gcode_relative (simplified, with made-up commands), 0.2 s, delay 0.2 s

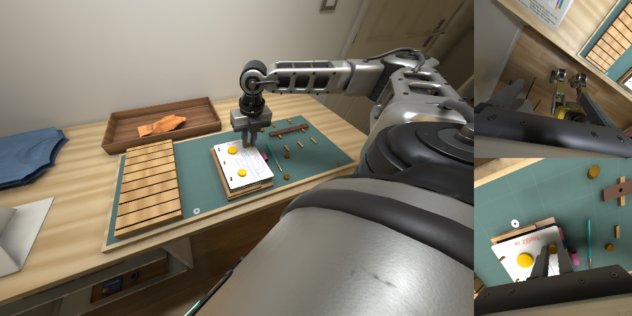R 368 -341 73, 1 0 -100, -44 -90 0, 17. L 298 248 364, 0 0 -100, 0 -100 0, 110. Base. Head -41 48. Camera 99 -52 429, 51 -45 -74, -66 -75 0

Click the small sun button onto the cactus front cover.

T1 G91 G1 X0.1 Y-0.1 Z4.2 A0.0 B0.0 C0.0 S0.0
